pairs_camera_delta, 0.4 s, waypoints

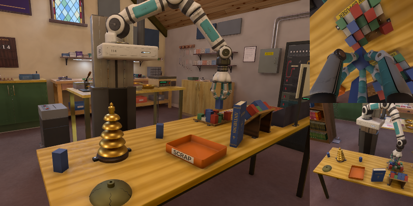R 379 -33 1087, -2 98 19, 65 16 -74, 25, tips 0 -24 146, 21 -7 145, 8 17 145, -8 17 144, -20 -6 145. Camera 1055, 2 -98 -19

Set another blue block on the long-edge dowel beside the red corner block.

position x=+53 y=+9 z=+55 rotation rx=+0.1 ry=+3.7 rz=+0.5 grip=-15 thumb thumb_x=+0 thumb_y=+28 thumb_z=-17 index index_x=-35 index_y=+12 index_z=-27 middle middle_x=+3 middle_y=-32 middle_z=-17 ring ring_x=-1 ring_y=-33 ring_z=-18 little little_x=+33 little_y=+12 little_z=-25
